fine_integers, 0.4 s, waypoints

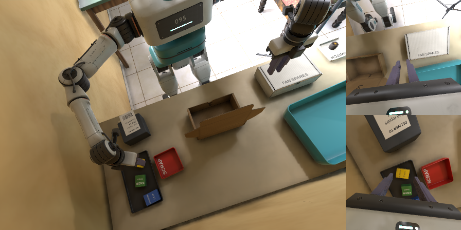R 560 -422 74, 0 0 -100, 49 87 1, 74. L 470 255 205, -1 0 -100, 7 100 0, 22. Base. Camera 753 -166 846, -39 -2 -92, 35 92 -17
56003,-42198,7384,8002,30349,85,7439,47021,25485,20459,-1151,-31322,60,2158,0,0,0

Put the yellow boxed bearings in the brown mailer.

55840,-42298,3461,7868,30387,84,7439,47022,25488,20433,-1148,-31320,61,2158,27,-4,-2
